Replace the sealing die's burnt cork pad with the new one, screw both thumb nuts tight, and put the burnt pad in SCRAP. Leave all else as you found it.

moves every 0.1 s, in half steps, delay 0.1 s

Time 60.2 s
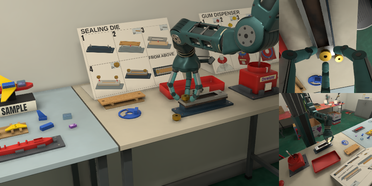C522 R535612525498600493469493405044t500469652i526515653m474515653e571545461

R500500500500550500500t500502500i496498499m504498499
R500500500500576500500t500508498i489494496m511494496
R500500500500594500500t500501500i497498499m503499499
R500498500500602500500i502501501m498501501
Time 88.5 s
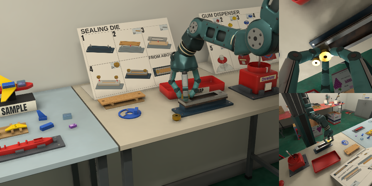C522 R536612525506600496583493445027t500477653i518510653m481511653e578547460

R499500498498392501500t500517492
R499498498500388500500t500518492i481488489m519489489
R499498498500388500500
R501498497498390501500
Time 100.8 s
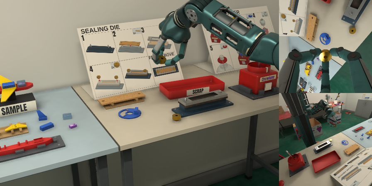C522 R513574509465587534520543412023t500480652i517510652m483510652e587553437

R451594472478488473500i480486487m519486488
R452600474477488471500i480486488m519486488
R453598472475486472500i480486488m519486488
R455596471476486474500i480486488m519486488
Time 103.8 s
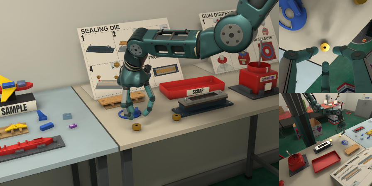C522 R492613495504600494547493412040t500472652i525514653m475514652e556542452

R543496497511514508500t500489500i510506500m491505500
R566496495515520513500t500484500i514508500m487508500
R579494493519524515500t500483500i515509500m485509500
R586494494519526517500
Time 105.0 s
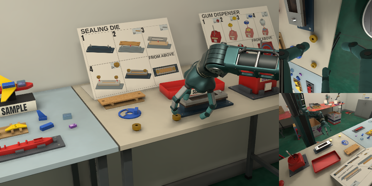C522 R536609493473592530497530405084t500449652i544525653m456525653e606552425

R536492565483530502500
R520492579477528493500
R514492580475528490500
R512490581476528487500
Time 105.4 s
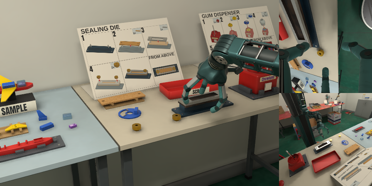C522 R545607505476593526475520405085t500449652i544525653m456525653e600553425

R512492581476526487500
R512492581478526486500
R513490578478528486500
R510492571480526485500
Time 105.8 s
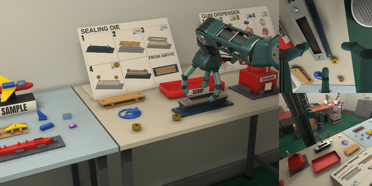C522 R548606522488599512457506410085t500449653i544525653m456525653e585552444

R508496563484522485500
R507504546490516489500
R504510527495510494500
R503510510
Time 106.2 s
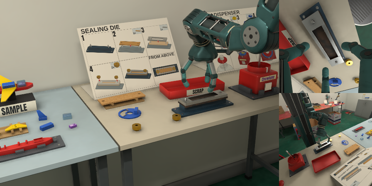C522 R551605535499600501443500418085t500449653i544525653m456525653e575546463

R502502504500502500500
hold
R500500500
R500504500
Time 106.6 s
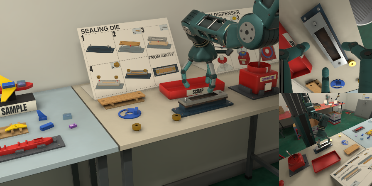C522 R551606536500600500441500419085t500449653i544525653m456525653e574545465

R500522500
R499542498
R499548498
R498540501
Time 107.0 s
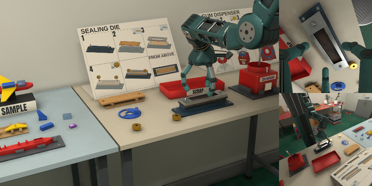C522 R551611536500600500442500419085t500449653i544525653m456525653e574544465

R500522500
R500506500
hold
hold
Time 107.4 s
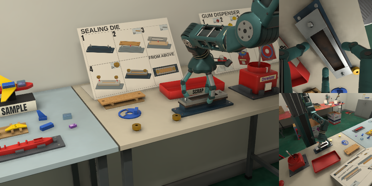C522 R551617536500600500442500419085t500449653i544525653m456525653e573544466

hold
Rt500503500i498499500m502499500
Rt500508500i493496500m507496500
Rt500512500i490494500m510494500
Rt500507500i493496500m506496500
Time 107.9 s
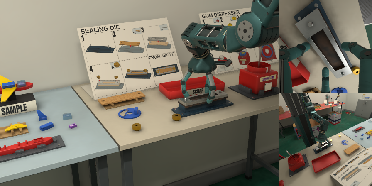C522 R551616536500600500442500419080t500452653i542524653m458524653e573544466

Rt500504499i494497499m505497499
Rt500508498i487493497m511493497
Rt500515496i479488493m519489494
Rm518490494
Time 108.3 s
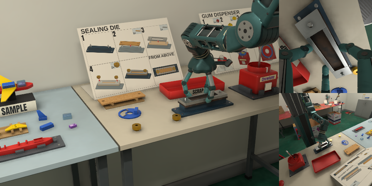C522 R551617536500600500442500419066t500459652i537521653m465520652e573544466

hold
hold
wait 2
R500498500
R502490499
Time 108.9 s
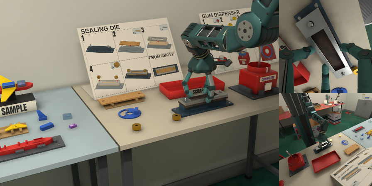C522 R551617536500600500441500419059t500465651i538522653m470517651e573544466

R502480499
R502474499
R497470499
R490462494504498505500
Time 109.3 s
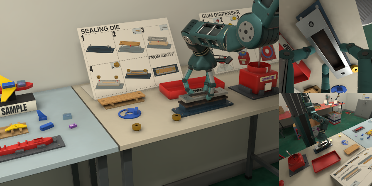C522 R551613536500600500442500419058t500465651i538522653m471517651e574544466

R481452485513498509500
R469446473520500515500
R459442466525500519500
R455442462527500520500
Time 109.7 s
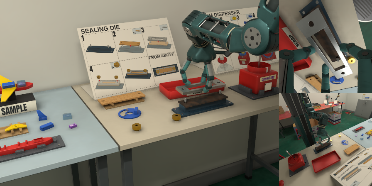C522 R547604533493599509442503419058t500465651i538522653m471517651e577548458

R455442462528500522500
R456442464528500522500
R453446463527500520500
R444470458518500514500
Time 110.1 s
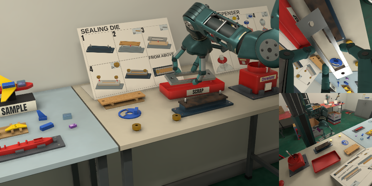C522 R537591526478593530441512420058t500466651i538522653m471517651e582551446

R436498455
R438536459490500494500
R443564465477500484500
R447576468468500480500
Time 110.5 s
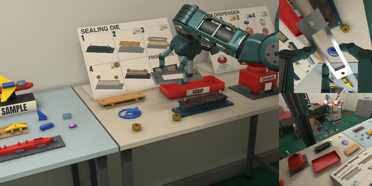C522 R524590517475590535440514421058t500466651i538522653m471517651e580551443

R447578468468498480500
R449576469470498479500
R452572470471500481500
R461564474477500484500
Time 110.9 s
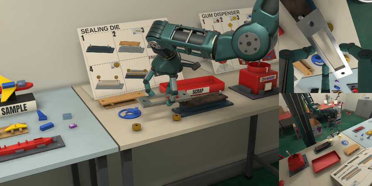C522 R513607510489598514442505419058t500466651i538522653m471517651e564546451

R473558482483500488500
R488544488
R498530496
R502516499
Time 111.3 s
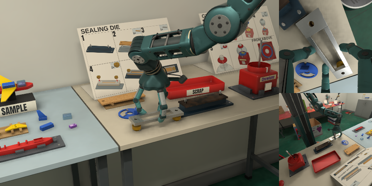C522 R507620505498600501442500419058t500466651i538522653m471517651e551537459

hold
R502502499
hold
hold
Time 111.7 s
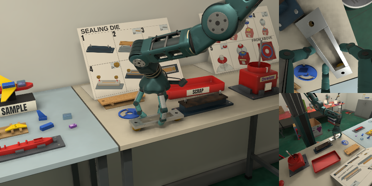C522 R507621505498600501442500419058t500466651i538522653m471517651e549536459

Rt500505498i480489494m510494496
R502502499498498501500t500497501i489494498m501500500
Rt500488502i500500499m491505502
R500502500500500500500t500486502i503502500m487507502
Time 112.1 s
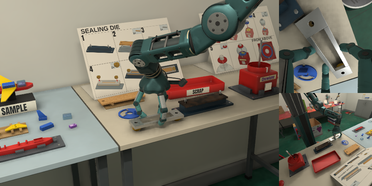C522 R507621505498600501442499418059t500466651i539522653m471517651e550537459

Rt500487501i504502500m487508501
Rt500494500i504502500
Rt500498500i502501500m497502500
Rt500501500
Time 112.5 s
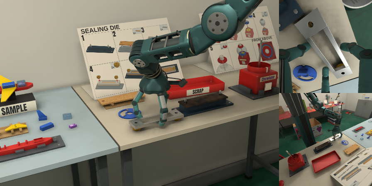C522 R507622505498600501442499418081t500451652i542524652m458524652e550536459

R501486502t500495500i504502500m496502500
R503460501t500495500
R512448507507500505500i504502500
R532454520520500513500
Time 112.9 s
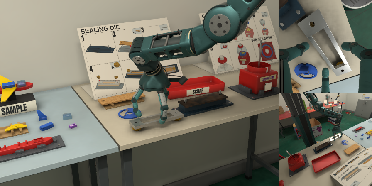C522 R507618505498600501442499418088t500447652i545526652m455526652e552538458

R551466531527500520500
R557474535531500523500
R559478536533500522500
R558478537534502524500
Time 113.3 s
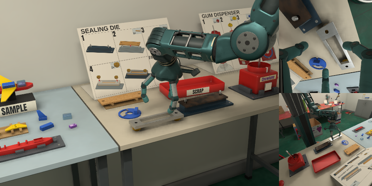C522 R516610511485597518442506419091t500446652i546527652m453527652e568548450

R563480543527500518500
R574484553
R576490556496500495500
R565498551481502485500
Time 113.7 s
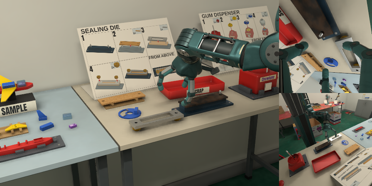C522 R530605521474590534441513420091t500446652i547527652m453527652e583552443

R553504545473502477500
R549506541469500477500
R545506538469500477500
R541506534472500478500
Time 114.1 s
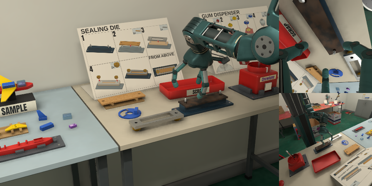C522 R543606531486597518442506419091t500446652i547527652m453527652e579550453

R535510527479500484500
R525514519486500489500
R513514509492500493500
hold
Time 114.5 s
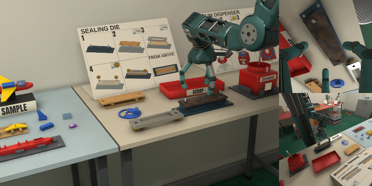C522 R551608536498600501442500418091t500446652i547527652m453527652e575545464

R500502500
hold
hold
R500522500
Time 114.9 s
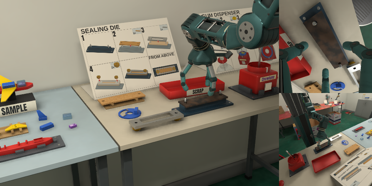C522 R551609536500600499442499418091t500446652i547527652m453527652e574544466

R498542501
R498546501
R498538501
R501524497
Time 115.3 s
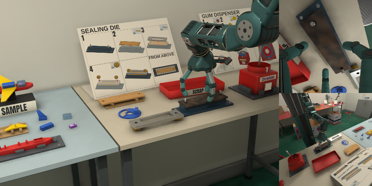C522 R551616537500600499442499418091t500446652i547527652m453527652e573543467

hold
hold
hold
R500498500t500506500i495497500m505497500
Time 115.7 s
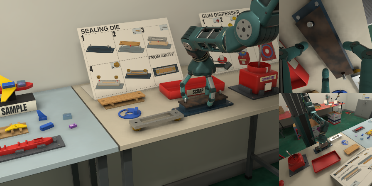C522 R551619536500600500442500418091t500446652i547527652m453527652e573543467

Rt500511500i490494500m510494500
Rt500512500i489494500m511494500
Rt500502500i497498500m503498500
Rt500504499i492495499m507496499
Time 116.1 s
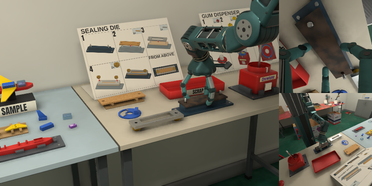C522 R551619536500600500442500418074t500455652i540523652m461523652e573543467

R499500503t500510497i484491496m514492496
Rt500515496i478488494m519489494
Rt500512497m516491495
Rt500514497i474485493m517490495
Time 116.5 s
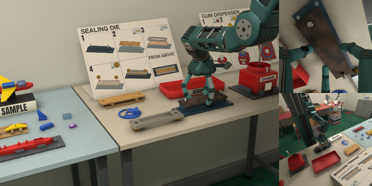C522 R551619537500600500442500418065t500462651i540523652m468519651e573543468

hold
R500498500
R502490499t500507498i474485493m512493496
R501480497t500504499i478487495m508496498
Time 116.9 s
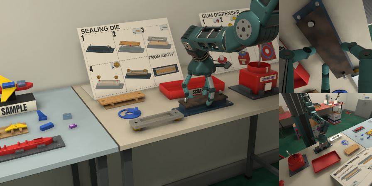C522 R551619537500600500442500418060t500467650i542524653m471517650e573543468

R501476497t500501500i481489496m505497499
R500474500t500500501i484491497m503498500
R501468502t500499500i485491497m502499499
R499458507i486492497m502499499
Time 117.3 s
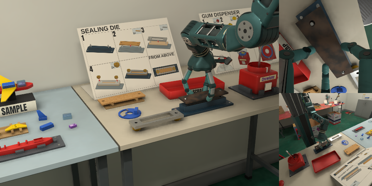C522 R551614537500600500442500418062t500465651i542524653m470517651e573544466

R496442524498502505500t500499500i487493498m501500500
R493426546497502508500t500501500i486492497m502499499
R491426569494504512500t500504499i481489496m507496498
R489438583494506514500t500507498i479488495m510494497
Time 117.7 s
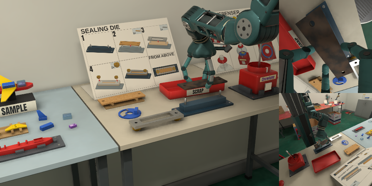C522 R550602542497600499442497419063t500464651i542524653m469518651e573542470

R487462593494506514500
R485484594494504514500t500505499m508496498
R487496579495504513500t500504499i481489496m506497498
R493498559498504510500t500502500i483490497m505497499
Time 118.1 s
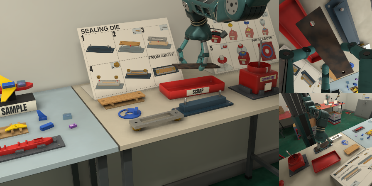C522 R547593560486599494439487422061t500465651i542524653m471517651e570528489

R497500530i484491497m504498499
R498500510501502502500t500501500m503498499
Ri485491497
Rm503498499
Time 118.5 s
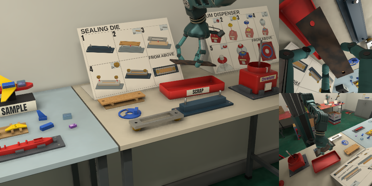C522 R546593568482598493439483423062t500464651i542524653m470517651e568516499

R499500498
Rt500502499i484491497m504498499
Re503512496
hold
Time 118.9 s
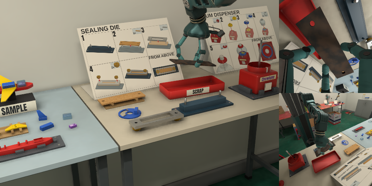C522 R546593568481598493438483423063t500464651i542524653m470517651e568516499

Rt500505499i481489496m507496498e502522495
Rt500507499i479488495m509495498e504526494
Ri478487494m510494497e504532494
R500498500t500505499i479488495m508495498e503530496
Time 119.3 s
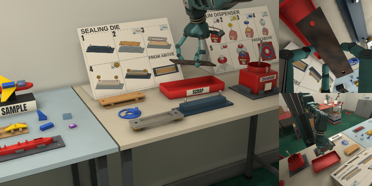C522 R546593568482598493438483423062t500465651i542524653m470517651e569520498

R500498500t500503499i482490496m505497498e503532496
Rt500500499i485492498m502499500e503534496
Rt500498500i488493498m499500500e501536497
Rt500499500e502538499
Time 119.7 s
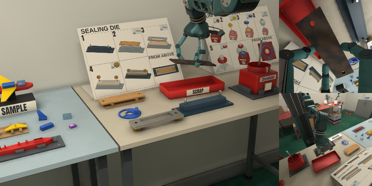C522 R546593568481598493438483423062t500464651i542524653m470517651e569527497

Rt500503500i484490497m505497499e500538500
Rt500508498i477487494m511494496e501538502
Rt500511497i474485493m514492495e499538503
Rt500508498i476486494m511494496e500538504
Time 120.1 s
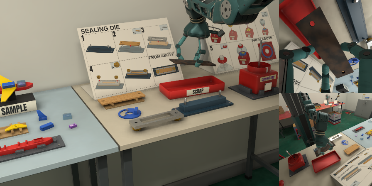C522 R546593568482598493438483423062t500464651i542524653m470517651e569536497

Rt500505499i479488495m507496498e500536504
Rt500503499i482489496m505497499e498534505
Rt500501500i484490497m503498500e499532507
Rt500501500i485491497m502499500e499532507
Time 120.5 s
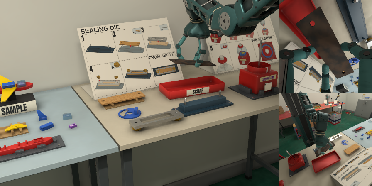C522 R546593568481598493438483423061t500465651i542524653m471517651e569544497

Rt500501500e497532508
Rt500501500i486492498e497532508
Rm502499500e498530510
Rt500501500i487492498e498528510
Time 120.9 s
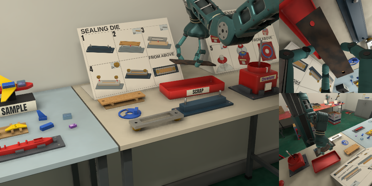C522 R546593568481598493438483423063t500464651i542524653m470517651e568551499

Rm501499500e498528510
Rt500500499m501499499e498526510
Ri488493498e498524510
R500500500m501500499e498524510
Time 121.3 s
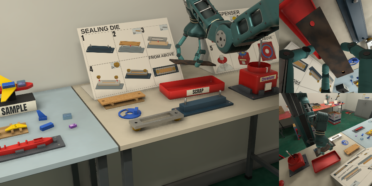C522 R546593568481598493438483423063t500464652i542524653m469518652e567557501

Rt500503500i484491497m504497499e496524511
Rt500508498i477487494m511494496e496522511
Rt500511497i473484492m515491495e498520510
R500500500i474485493m513492496e497516508
